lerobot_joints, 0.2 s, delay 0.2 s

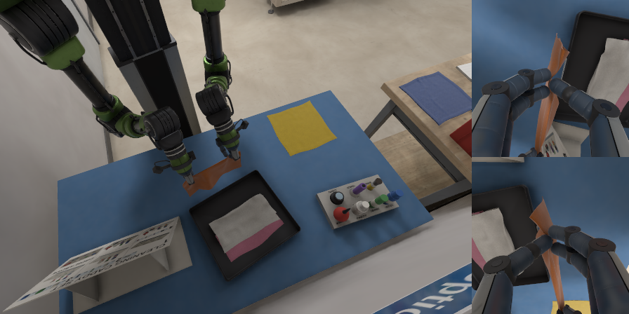R joints -27 -4 133 -19 -93 -156, 424 -89 1014, 0 0 -100, -100 7 0, 0, tips 0 -6 144, 12 6 146, -12 7 145. L joints -29 -3 131 -21 -94 -154, 424 76 1014, -1 0 -100, 100 8 -1, 0, tips 0 8 143, 12 -8 145, -12 -7 145. Torso joints 688. Base. Camera 786 -94 1738, -41 22 -88, 52 85 -3
{"right_j1.pos": -26.7, "right_j2.pos": -3.8, "right_j3.pos": 132.6, "right_j4.pos": -19.1, "right_j5.pos": -92.5, "right_j6.pos": -156.4, "right_grip.pos": 0, "right_thumb_x.pos": 0.0, "right_thumb_y.pos": -6.3, "right_thumb_z.pos": 143.6, "right_index_x.pos": 11.5, "right_index_y.pos": 6.2, "right_index_z.pos": 145.6, "right_middle_x.pos": -11.5, "right_middle_y.pos": 7.2, "right_middle_z.pos": 145.2, "left_j1.pos": -28.8, "left_j2.pos": -2.7, "left_j3.pos": 131.4, "left_j4.pos": -20.6, "left_j5.pos": -93.6, "left_j6.pos": -154.5, "left_grip.pos": 0, "left_thumb_x.pos": 0.0, "left_thumb_y.pos": 7.6, "left_thumb_z.pos": 142.8, "left_index_x.pos": 11.5, "left_index_y.pos": -7.7, "left_index_z.pos": 144.8, "left_middle_x.pos": -11.5, "left_middle_y.pos": -7.3, "left_middle_z.pos": 144.7, "t1.pos": 687.7, "forward.pos": 0.0, "left.pos": 0.0, "turn_left.pos": 0.0}

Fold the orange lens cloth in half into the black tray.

{"right_j1.pos": -24.8, "right_j2.pos": 0.5, "right_j3.pos": 127.6, "right_j4.pos": -18.2, "right_j5.pos": -91.1, "right_j6.pos": -157.7, "right_grip.pos": 0, "right_thumb_x.pos": 0.0, "right_thumb_y.pos": -1.5, "right_thumb_z.pos": 141.6, "right_index_x.pos": 11.5, "right_index_y.pos": 2.4, "right_index_z.pos": 144.4, "right_middle_x.pos": -11.5, "right_middle_y.pos": 3.5, "right_middle_z.pos": 144.1, "left_j1.pos": -25.6, "left_j2.pos": 1.1, "left_j3.pos": 127.1, "left_j4.pos": -18.8, "left_j5.pos": -91.9, "left_j6.pos": -156.5, "left_grip.pos": 0, "left_thumb_x.pos": 0.0, "left_thumb_y.pos": 5.8, "left_thumb_z.pos": 142.1, "left_index_x.pos": 11.5, "left_index_y.pos": -5.3, "left_index_z.pos": 143.8, "left_middle_x.pos": -11.5, "left_middle_y.pos": -4.7, "left_middle_z.pos": 143.8, "t1.pos": 687.7, "forward.pos": 0.1, "left.pos": 0.0, "turn_left.pos": 0.0}
